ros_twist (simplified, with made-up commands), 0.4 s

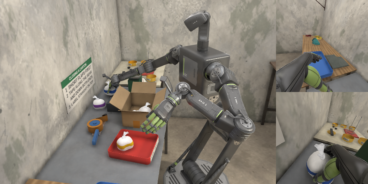R 464 -723 68, 36 -34 -87, -52 -85 12, 72, tips 15 0 126, 21 88 125, 4 86 125, -12 84 122, -28 85 109. L 500 300 367, 68 -31 -67, -52 -84 -14, 96, tips 15 12 123, 21 -106 124, 4 -106 125, -13 -107 122, -28 -104 102. Base. Camera 791 1128 959, -27 -85 -45, -94 33 -5

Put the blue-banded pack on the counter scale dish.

right_twist: {linear: {x: 0.024, y: 0.042, z: 0.218}, angular: {x: -0.01, y: -0.05, z: 0.37}}
right_gripper: {position: 0.057}
right_thumb: {thumb_x: 0.000, thumb_y: 0.000, thumb_z: 0.000}
right_index: {index_x: 0.000, index_y: 0.000, index_z: 0.000}
right_middle: {middle_x: 0.000, middle_y: 0.000, middle_z: 0.000}
right_ring: {ring_x: 0.000, ring_y: 0.000, ring_z: 0.000}
right_little: {little_x: 0.000, little_y: -0.003, little_z: 0.000}
left_twist: {linear: {x: -0.001, y: 0.002, z: 0.000}, angular: {x: 0.00, y: 0.00, z: 0.00}}
left_gripper: {position: 0.096}
left_thumb: {thumb_x: 0.000, thumb_y: 0.000, thumb_z: 0.000}
left_index: {index_x: 0.000, index_y: 0.000, index_z: 0.000}
left_middle: {middle_x: 0.000, middle_y: 0.000, middle_z: 0.000}
left_ring: {ring_x: 0.000, ring_y: 0.000, ring_z: 0.000}
left_little: {little_x: 0.000, little_y: 0.000, little_z: 0.000}
cmd_vel: {linear: {x: 0.000, y: 0.000}, angular: {z: 0.000}}
